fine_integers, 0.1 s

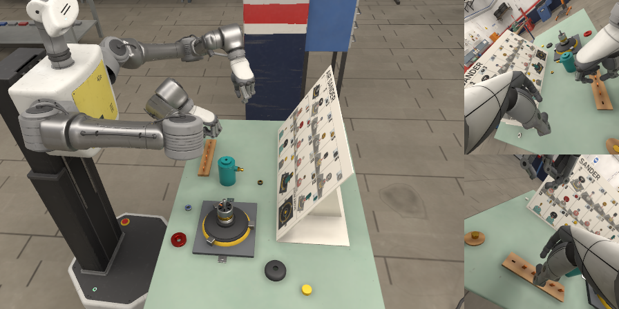R 457 103 76, 0 -1 -100, 100 4 0, 6, tips 17 35 122, 18 67 123, 7 47 80, -11 43 71. L 571 220 173, 0 0 -100, -54 84 0, 14, tips 16 -29 122, 18 -72 124, 7 -47 80, -11 -43 72. Base. Camera 729 -917 910, -13 74 -66, 99 14 -4
45734,10324,7597,21696,22667,-100,589,1712,3477,12174,1848,6690,12336,660,4682,7991,-1074,4331,7136,57128,21980,17251,-8840,30129,32,1426,1615,-2913,12225,1800,-7221,12390,663,-4696,8034,-1089,-4347,7171,0,0,0

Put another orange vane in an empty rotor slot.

45551,10857,6450,21767,22594,-120,585,1757,3457,12178,1840,6654,12318,670,4718,7943,-1074,4330,7146,57121,21940,17255,-8838,30125,26,1398,1609,-2957,12193,1804,-7179,12367,661,-4698,8046,-1088,-4347,7181,8,3,1
